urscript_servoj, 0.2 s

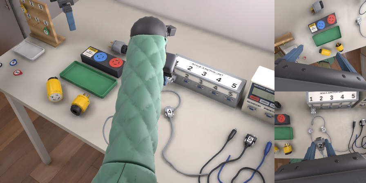R joints 87 35 -84 97 84 -79 16, 851 -58 1022, 19 20 -96, 73 -69 0, 31. L joints 85 60 -76 119 92 -100 59, 669 296 1068, 0 0 -100, 0 -100 0, 110. Torso joints 661. Camera 608 -632 1659, 20 64 -74, 94 -35 -5
servoj([1.5233, 0.6143, -1.4692, 1.6996, 1.4580, -1.3722, 0.2722]) # right
rq_move(183) # right
servoj([1.4880, 1.0526, -1.3212, 2.0767, 1.6139, -1.7422, 1.0220]) # left
rq_move(0) # left
set_torso([0.661])

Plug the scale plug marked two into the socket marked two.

servoj([1.4998, 0.6265, -1.4797, 1.7341, 1.4391, -1.3706, 0.2949]) # right
rq_move(255) # right
